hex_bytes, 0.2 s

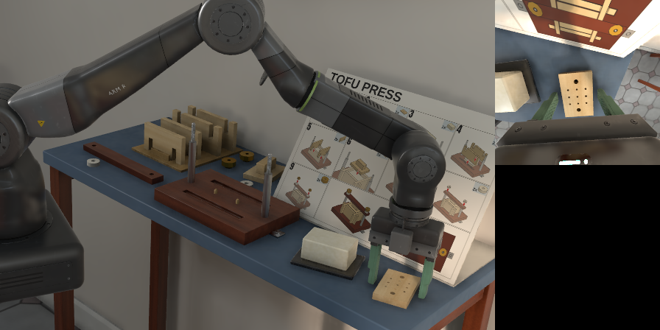R 301 681 1152, 0 100 0, 90 0 -43, 76. Camera 698, 3 39 92, 100 -7 0

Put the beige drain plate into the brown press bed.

7F97FA8058008008004F2
